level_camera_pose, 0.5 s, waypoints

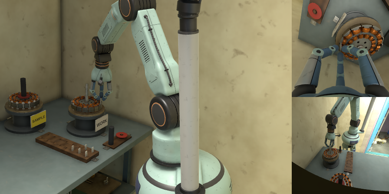R -156 636 1586, -1 99 13, -89 -7 45, 12, tips 0 -14 147, 10 7 145, -14 8 147. Base. Camera 806, 3 37 93, 100 -7 0
R461659647499599513411493545012t500500500i500500500m500500500 B500500500

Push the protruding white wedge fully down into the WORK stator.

R463656643490597522401487510019t500496499i505502501m499501500
